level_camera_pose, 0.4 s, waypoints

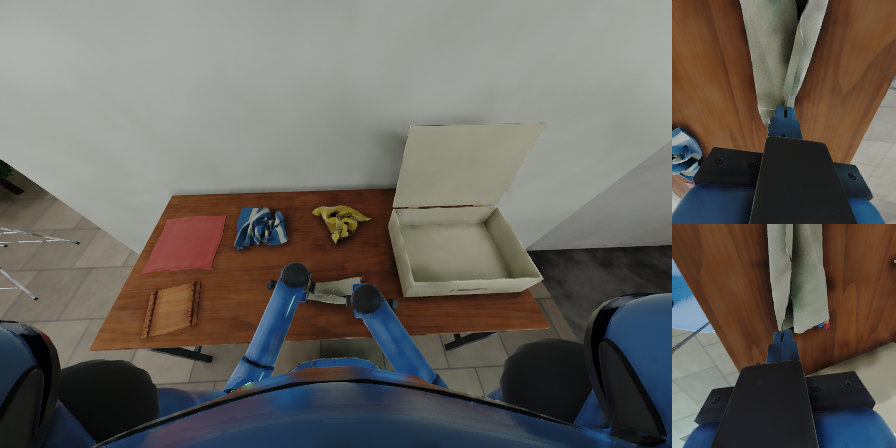R 75 780 248, -1 96 29, -5 -29 96, 2. L -114 801 286, -1 99 15, -14 14 -98, 2. Base. Camera 858, 0 80 60, 100 0 0
R519695312499596529495471596002 L472700321499599515486514402002 B500500500

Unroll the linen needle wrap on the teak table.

R519698307498593536495464593004 L471699315499596527494527404000
